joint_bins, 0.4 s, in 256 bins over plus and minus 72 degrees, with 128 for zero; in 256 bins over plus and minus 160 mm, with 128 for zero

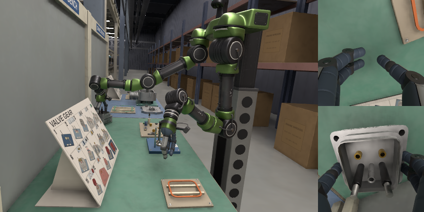R joints 1 53 39 -38 -106 -73, 717 -302 73, 0 -1 -100, 42 91 -1, 98, tips 0 -58 146, 12 57 147, -12 57 147. L joints 22 -13 137 -23 -90 -149, 358 381 79, 0 0 -100, 50 87 0, 20, tips 0 19 145, 12 -18 146, -12 -18 147. Torso joints 598. Base. Camera 517 1180 437, -14 -97 -19, -99 13 6

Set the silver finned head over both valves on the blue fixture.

128 128 128 128 128 128 151 128 159 124 128 105 127 128 104 127 128 128 128 128 128 128 40 128 128 128 128 128 128 128 128 128 128 128 128 128
